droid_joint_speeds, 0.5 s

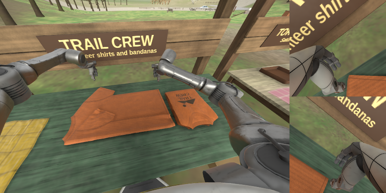R joints 54 48 -45 98 42 -78 52, 757 -249 955, 0 0 -100, 100 -1 0, 44, tips 14 20 134, 25 81 136, 6 81 135, -11 82 131. L joints 83 42 -83 41 -92 48 -160, 872 235 955, -1 0 -100, -100 1 1, 44, tips 14 -21 134, 25 -81 135, 6 -81 136, -11 -82 131. Torso joints 702. Base. Head -12 45. Camera 137 -17 1403, 69 -15 -71, -21 -98 0

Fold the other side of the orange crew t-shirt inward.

[0.00, 0.00, 0.00, 0.00, 0.00, 0.00, 0.00, 0.57, 0.000, 0.000, 0.000, 0.000, 0.000, 0.000, 0.000, 0.000, 0.000, 0.000, 0.000, 0.000, 0.00, 0.00, 0.00, 0.00, 0.00, 0.00, 0.00, 0.57, 0.000, 0.000, 0.000, 0.000, 0.000, 0.000, 0.000, 0.000, 0.000, 0.000, 0.000, 0.000, -0.089, 0.000, 0.000, 0.000, 0.00, 0.00]
